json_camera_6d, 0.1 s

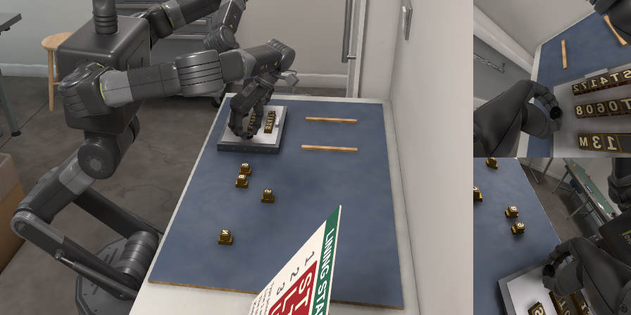R 32 -69 1433, 4 84 55, -89 28 -36, 20, tips 15 28 124, 24 64 126, 6 63 125, -10 43 56, -22 42 51. L 66 -172 1587, 5 83 55, -98 15 -15, 20, tips 15 -28 124, 24 -64 125, 7 -61 125, -10 -43 56, -22 -42 51. Base. Camera 1670, -5 -83 -55
{"right": {"position": [0.032, -0.069, 1.433], "rotation": [0.459, 0.468, -0.756, -0.888, 0.284, -0.363], "gripper": 0.020, "thumb": [0.015, 0.028, 0.124], "index": [0.024, 0.064, 0.126], "middle": [0.006, 0.063, 0.125], "ring": [-0.010, 0.043, 0.056], "little": [-0.022, 0.042, 0.051]}, "left": {"position": [0.066, -0.172, 1.587], "rotation": [0.203, 0.532, -0.822, -0.978, 0.149, -0.146], "gripper": 0.020, "thumb": [0.015, -0.028, 0.124], "index": [0.024, -0.064, 0.125], "middle": [0.007, -0.061, 0.125], "ring": [-0.010, -0.043, 0.056], "little": [-0.022, -0.042, 0.051]}, "base": [0.000, 0.000, 0.000]}

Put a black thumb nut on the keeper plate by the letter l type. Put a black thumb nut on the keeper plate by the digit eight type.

{"right": {"position": [0.031, -0.068, 1.433], "rotation": [0.458, 0.468, -0.755, -0.888, 0.284, -0.362], "gripper": 0.005, "thumb": [0.016, 0.039, 0.121], "index": [0.023, 0.058, 0.124], "middle": [0.006, 0.059, 0.124], "ring": [-0.010, 0.043, 0.056], "little": [-0.021, 0.041, 0.051]}, "left": {"position": [0.066, -0.172, 1.587], "rotation": [0.202, 0.532, -0.822, -0.978, 0.148, -0.145], "gripper": 0.005, "thumb": [0.016, -0.039, 0.121], "index": [0.023, -0.058, 0.123], "middle": [0.006, -0.056, 0.123], "ring": [-0.010, -0.043, 0.056], "little": [-0.021, -0.042, 0.051]}, "base": [0.000, 0.000, 0.000]}
